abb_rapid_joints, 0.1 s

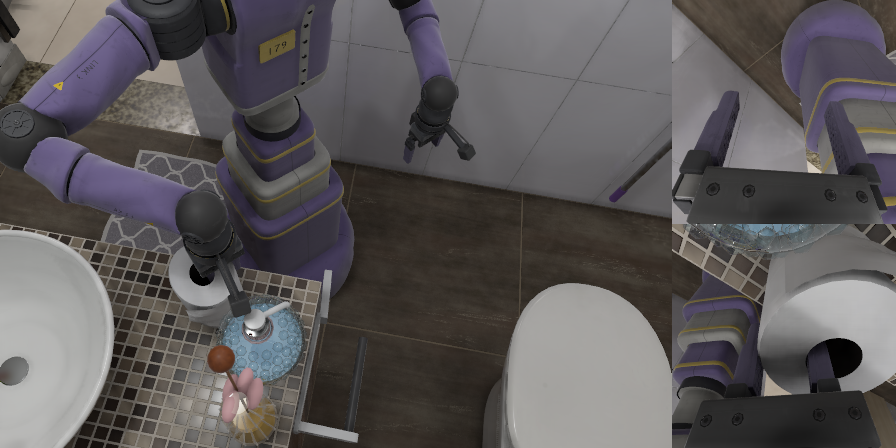R joints 92 76 -101 117 83 -78 42, 306 -264 466, 0 0 -100, -1 -100 0, 29. L joints -9 41 -16 110 33 -83 25, 226 235 290, 0 0 -100, 0 -100 0, 68. Torso joints 349. Camera 632 -315 1228, -34 28 -90, 57 82 4
T_ROB_R: MoveAbsJ [92.2,75.8,-101.4,116.6,83.1,-77.7,42.0], vmax, fine, tool0;
T_ROB_R: g_MoveTo 29.0;
T_ROB_L: MoveAbsJ [-9.2,40.7,-15.5,110.4,33.0,-82.6,24.9], vmax, fine, tool0;
T_ROB_L: g_MoveTo 68.0;
Set_torso [348.9];

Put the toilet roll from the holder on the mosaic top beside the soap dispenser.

T_ROB_R: MoveAbsJ [92.0,75.6,-101.4,116.3,83.0,-77.5,41.9], vmax, fine, tool0;
T_ROB_R: g_MoveTo 46.0;
